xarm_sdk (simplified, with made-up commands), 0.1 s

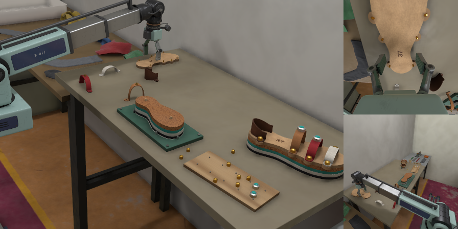R 807 51 41, -1 0 -100, 14 -99 0, 73. Base. Camera -339 -1517 795, 56 68 -48, 79 -61 7
arm.set_servo_cartesian([807.3, 51.5, 41.1, 179.9, 0.3, 8.3])
arm.set_gripper_position(648)
base.move(0.0, 0.0, 0.0)

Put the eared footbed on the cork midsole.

arm.set_servo_cartesian([807.8, 52.6, 38.7, 180.2, 0.0, 8.7])
